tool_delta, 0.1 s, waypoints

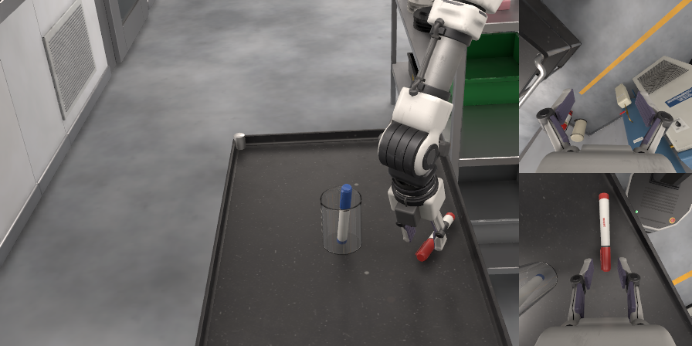R 211 718 959, 19 94 29, 84 0 -55, 41. L 475 436 423, 0 100 0, 67 0 -75, 96. Camera 1613, -4 51 86, 100 8 0

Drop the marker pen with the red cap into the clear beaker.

R492500522500499500500 L500500500
